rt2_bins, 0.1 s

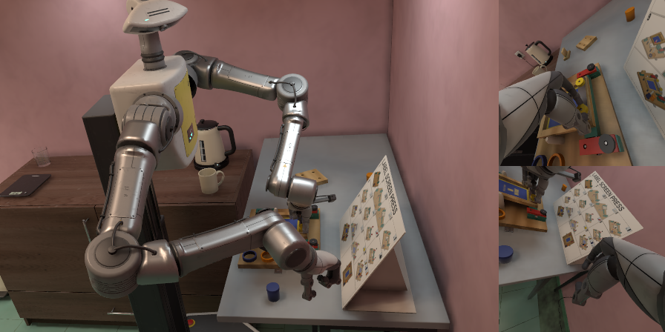R 465 -442 151, 0 0 -100, 74 67 0, 17, tips 16 27 122, 17 75 123, 7 47 80, -11 43 71. L 453 -67 75, 0 1 -100, 16 -99 0, 8, tips 17 -34 122, 18 -68 123, 7 -48 68, -12 -46 60. Base. Camera 399 -1259 922, -7 89 -45, 99 3 -11

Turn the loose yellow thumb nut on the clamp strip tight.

0 128 128 128 128 128 128 213 128 128 128 128 128 128 128 128 128 128 128 128 128 128 128 128 128 128 255 127 139 133 126 118 134 128 128 128 128 128 128 128 128 128
